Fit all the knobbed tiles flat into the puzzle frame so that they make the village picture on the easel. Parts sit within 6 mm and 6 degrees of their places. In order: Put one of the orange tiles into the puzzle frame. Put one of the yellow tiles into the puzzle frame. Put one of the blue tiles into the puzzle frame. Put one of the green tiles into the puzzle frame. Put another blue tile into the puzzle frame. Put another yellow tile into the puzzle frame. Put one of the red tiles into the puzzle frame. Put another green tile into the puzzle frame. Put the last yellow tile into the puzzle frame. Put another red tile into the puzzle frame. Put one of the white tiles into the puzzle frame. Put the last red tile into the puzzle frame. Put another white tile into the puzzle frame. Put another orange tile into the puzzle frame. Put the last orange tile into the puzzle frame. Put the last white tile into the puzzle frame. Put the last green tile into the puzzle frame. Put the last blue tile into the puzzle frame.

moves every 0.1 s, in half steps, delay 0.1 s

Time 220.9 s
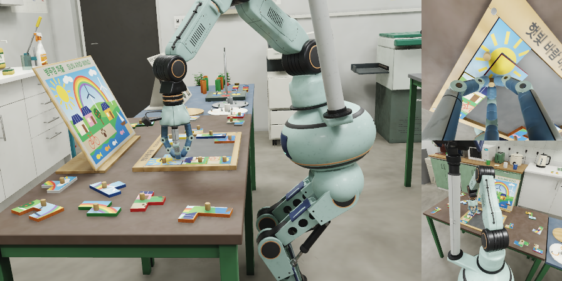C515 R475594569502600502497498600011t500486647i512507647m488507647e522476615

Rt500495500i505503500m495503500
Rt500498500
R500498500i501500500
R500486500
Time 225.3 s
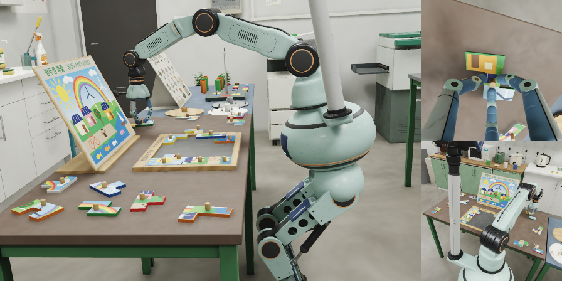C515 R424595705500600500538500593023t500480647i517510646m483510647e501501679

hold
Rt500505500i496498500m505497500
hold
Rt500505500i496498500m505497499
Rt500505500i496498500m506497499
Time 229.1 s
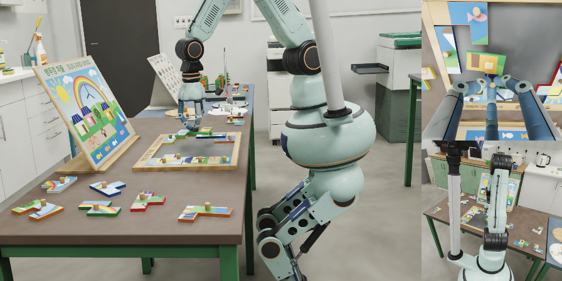C515 R486584613500600501446500416006t500490646i511506646m491505646e536456640

R502528497500496500500t500509496i486492492m515494492
R500520500
Rt500509495
hold
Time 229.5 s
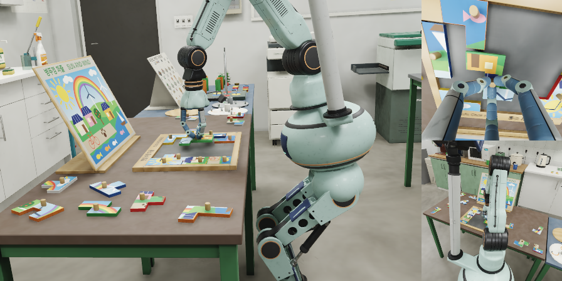C515 R487590611500600501452501412007t500490646i511506646m491506646e533459638

hold
R500502503500500497500
R501506506
R501508506
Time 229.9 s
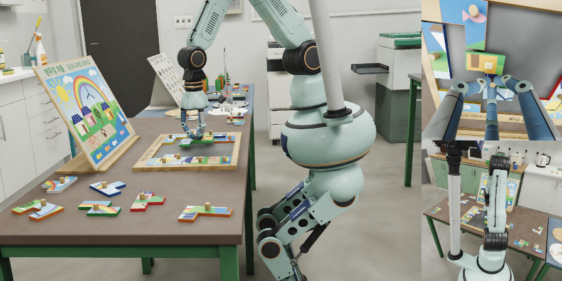C515 R487591611501600500452501413007t500490646i511506646m491506646e532459638

R502510501
R500510500
R502510501500502500500
R502506501
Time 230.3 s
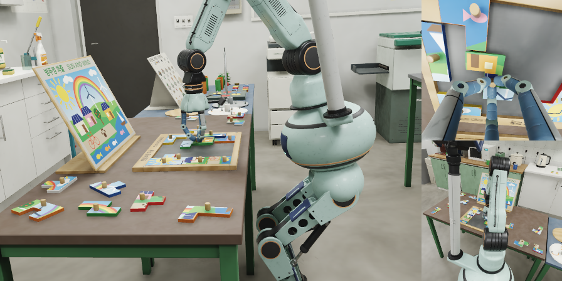C515 R487593612501600500452501413007t500490646i511506646m491506646e531460638

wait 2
Rt500505498i492496496m508496496
Rt500501500i499500500m501500500
Rt500498500i502501500m498501500
Rt500496500i503502500m497502500
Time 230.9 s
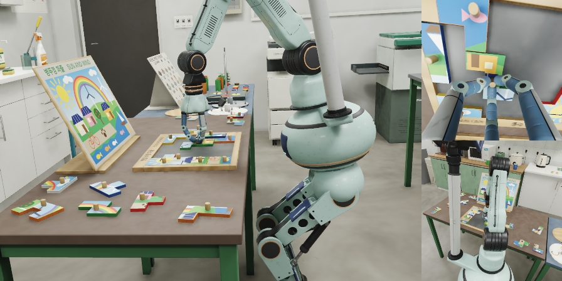C515 R487594612501600500451501413009t500489647i512507647m490506647e530460638

Rt500493499i505503499m494504499
Rt500493500i505503500m494503500
Rt500496500i502501500m496502500
hold
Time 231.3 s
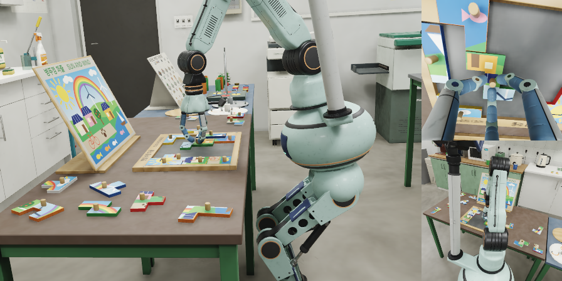C515 R487594612501600500451501413022t500481646i517510646m484509646e530460638

R500494500
R500480500
R499470504500502500500
R499468512500506500500
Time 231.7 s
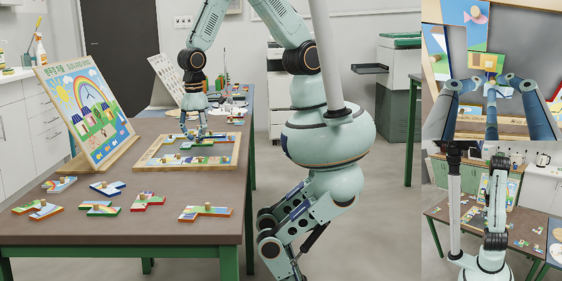C515 R487591612501600500451501413022t500481646i517509646m483510646e532459638

R500476534500514500500
R500490569500526500500
R499498600500536500500
R496500621500540500500
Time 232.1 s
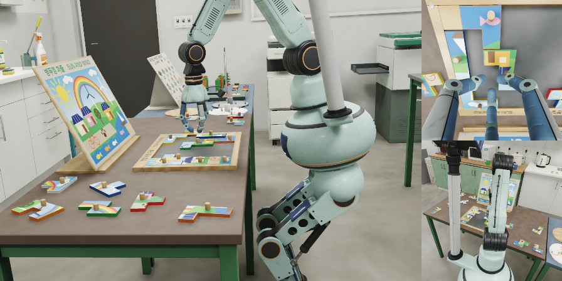C515 R487587623501600500438501421022t500481646i517509646m483510646e536456643

R498500629502542501500
R498500632502544501500
R498500625502542501500
R499500610502538501500
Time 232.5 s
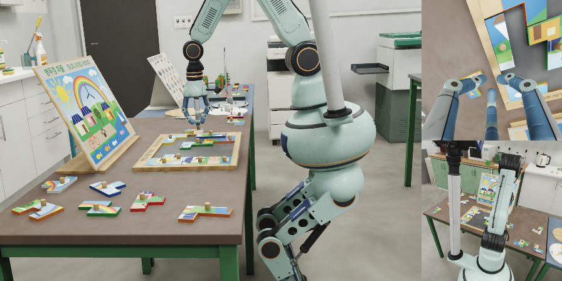C515 R487587651500600499416500445022t500481646i517509646m483510646e538454653

R498504580503530500500
R499510546503518500500
R499514519503508500500
R500514507
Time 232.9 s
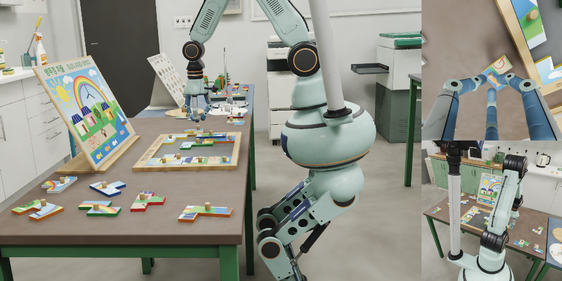C515 R486588666500600499408500462022t500481646i517509646m483510646e537455659

R499510502
hold
hold
hold
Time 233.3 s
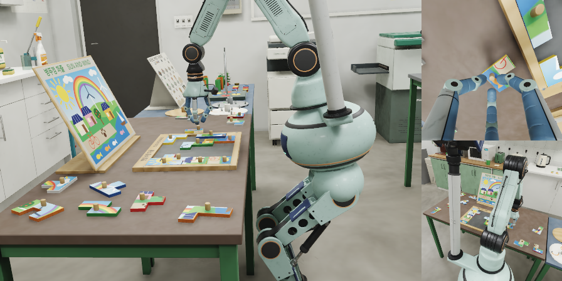C515 R486590666500600500407500462022t500481646i517509646m483510646e535456659

R501504498
R500508497
R500516497
R501522498
R501520498
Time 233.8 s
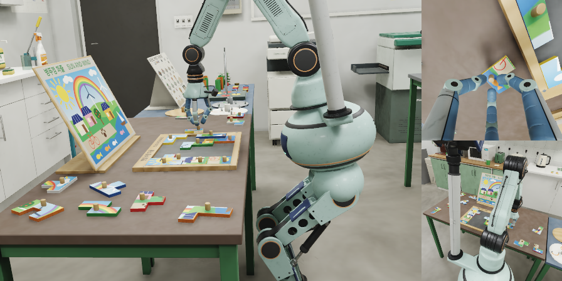C515 R486592666500600500407500462022t500481646i517509646m483510646e534457659

R500514500
R500508500
hold
hold
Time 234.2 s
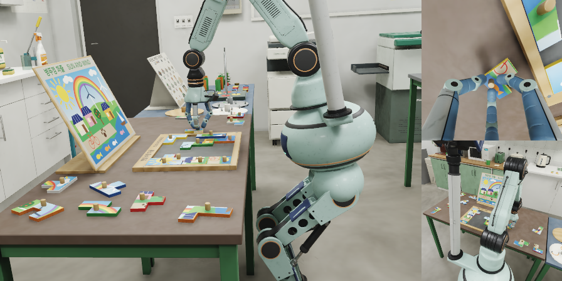C515 R486595666500600500407500462022t500481646i517509646m483510646e531458659

Rt500504500i496498500m504498500
hold
Rt500504500i496498500m504498500
Rt500504500i496498500m504497500
Rt500504500i496498500m504497500
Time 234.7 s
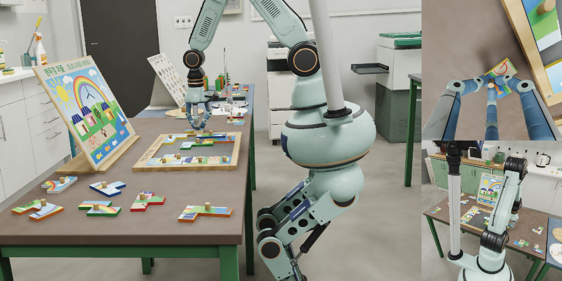C515 R486595666500600500407500462015t500485646i513508646m487508647e531458659

Rt500504500i496498500m504497500
Rt500499500i496497500m500500499
Rt500503498i496498497m505497497
Rt500510495i489494493m513492492
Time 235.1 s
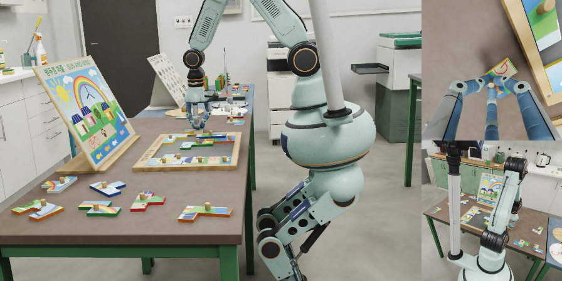C515 R486595666500600500407500462010t500487647i510506647m488507647e532458659

Rt500513494i487493491m516491491
hold
R500492500t500511495i487493492
R500482500
